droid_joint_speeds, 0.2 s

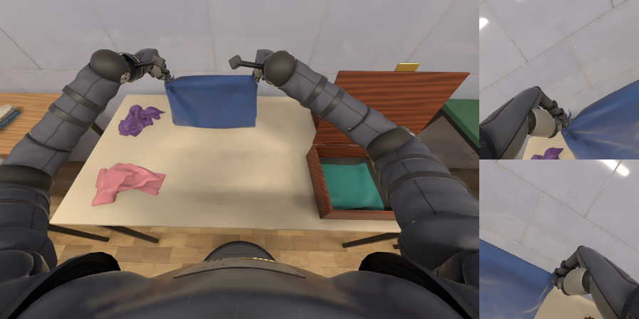R joints 66 25 -61 98 17 -74 68, 681 -58 283, 44 14 -89, 90 -8 43, 0, tips 15 43 124, 22 50 126, 6 47 125, -12 47 122, -28 49 109. L joints 54 47 -41 100 34 -59 46, 684 256 284, 43 -15 -89, -90 -6 -43, 0, tips 17 -38 125, 22 -50 126, 6 -48 126, -13 -47 121, -28 -49 109. Torso joints 726. Base. Head 0 57. Camera 120 0 623, 54 0 -84, 0 -100 0

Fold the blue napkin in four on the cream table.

[-0.20, 0.11, -0.07, 0.35, -0.09, -0.21, 0.14, 1.00, 0.000, 0.000, 0.000, 0.000, 0.000, 0.000, 0.000, 0.000, 0.000, 0.000, 0.000, 0.000, 0.000, 0.000, 0.000, -0.25, 0.25, -0.11, 0.37, -0.12, -0.01, 0.30, 1.00, 0.000, 0.000, 0.000, 0.000, 0.000, 0.000, 0.000, 0.000, 0.000, 0.000, 0.000, 0.000, 0.000, 0.000, 0.000, -0.002, 0.000, 0.000, 0.00, 0.00, 0.00]
